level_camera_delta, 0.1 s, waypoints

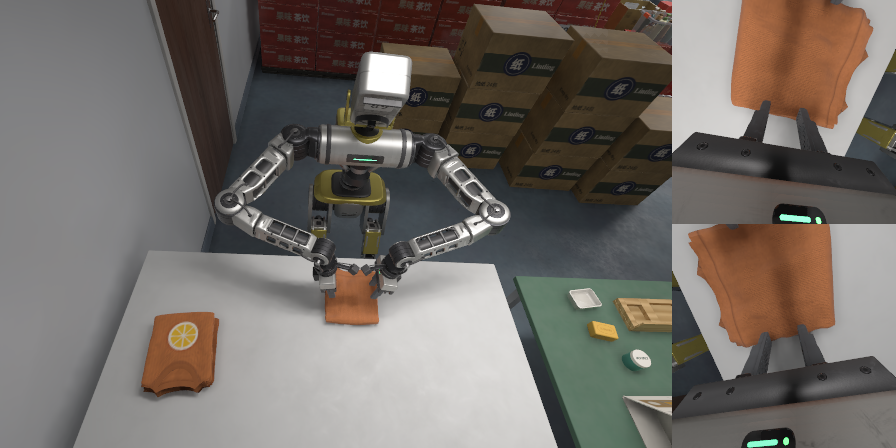R 85 1009 530, 21 98 -3, 2 -3 -100, 38. L 224 1010 532, -21 98 -4, -3 3 100, 38. Base. Camera 1892, 8 78 62, 100 -10 0

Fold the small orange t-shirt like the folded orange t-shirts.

R500500541496500500503 L499501541497501500503 B500500500
